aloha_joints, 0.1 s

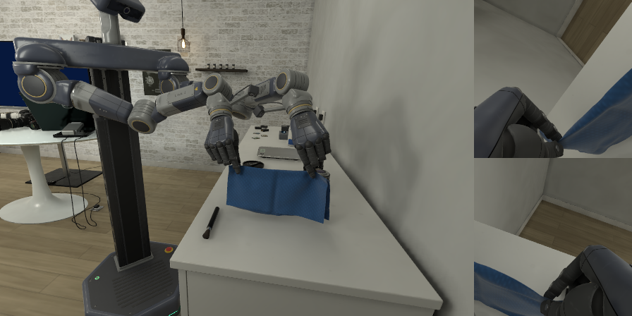R joints -61 75 41 43 -74 -83 86, 592 168 135, 25 25 -93, 66 -75 -2, 0, tips 15 40 125, 16 54 126, 6 45 63, -10 43 56, -22 42 51. L joints 31 82 -59 45 70 -64 -47, 731 289 147, 26 28 -93, -69 72 2, 0, tips 12 -41 125, 16 -54 126, 6 -45 63, -10 -43 56, -22 -42 51. Torso joints 548. Camera 1041 -164 346, -77 56 -31, 58 81 3
[0.545, 1.425, -1.038, 0.788, 1.218, -1.121, -0.822, 0.00, 0.012, -0.041, 0.125, 0.016, -0.054, 0.126, 0.006, -0.045, 0.063, -0.010, -0.043, 0.056, -0.022, -0.042, 0.051, -1.061, 1.301, 0.711, 0.745, -1.290, -1.443, 1.500, 0.00, 0.015, 0.040, 0.125, 0.016, 0.054, 0.126, 0.006, 0.045, 0.063, -0.010, 0.043, 0.056, -0.022, 0.042, 0.051, 0.548]

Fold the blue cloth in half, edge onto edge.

[0.605, 1.418, -1.050, 0.845, 1.207, -1.189, -0.838, 0.00, 0.017, -0.056, 0.120, 0.019, -0.038, 0.120, 0.006, -0.045, 0.063, -0.010, -0.043, 0.056, -0.021, -0.042, 0.051, -1.094, 1.317, 0.726, 0.723, -1.261, -1.473, 1.546, 0.00, 0.016, 0.053, 0.121, 0.018, 0.040, 0.121, 0.006, 0.045, 0.063, -0.011, 0.043, 0.055, -0.021, 0.041, 0.052, 0.548]
